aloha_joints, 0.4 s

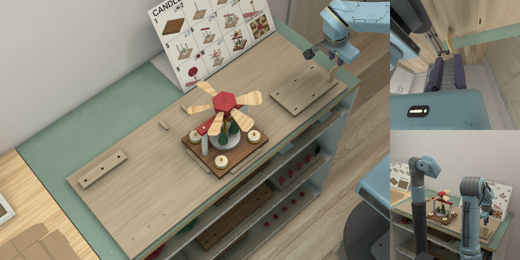R joints -43 15 -36 112 -18 67 81, 464 62 147, 0 -15 -99, 100 -4 0, 22. Torso joints 451. Base. Camera -96 1037 1400, 43 -33 -84, -66 -75 -5
[-0.745, 0.265, -0.631, 1.955, -0.308, 1.166, 1.414, 0.31, 0.451, 0.000, 0.000, 0.000]

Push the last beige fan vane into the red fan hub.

[-0.755, 0.278, -0.633, 1.984, -0.314, 1.115, 1.436, 0.31, 0.451, 0.000, 0.000, 0.000]
